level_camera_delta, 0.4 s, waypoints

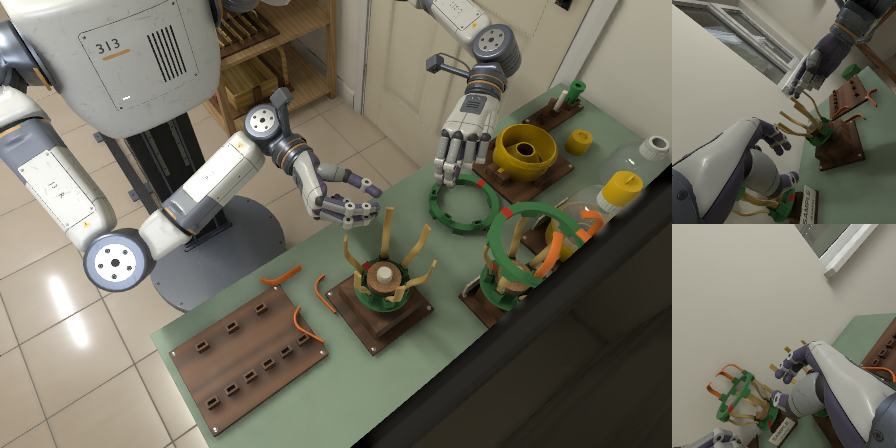R 56 587 413, 97 12 -20, -20 0 -98, 17, tips 15 31 124, 24 62 125, 6 63 125, -10 41 65, -21 39 59. L 198 622 491, -5 84 -54, 51 49 71, 32, tips 15 -23 125, 24 -71 125, 6 -71 125, -10 -40 66, -21 -39 59. Base. Camera 812, 0 85 53, 100 0 0

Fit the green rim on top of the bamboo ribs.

R489442515460491497501t500500500i500500500m500500500r500500501l500500500 L550597509551473504500t500500500i500500500m500500500r500500500l500500500 B500500500
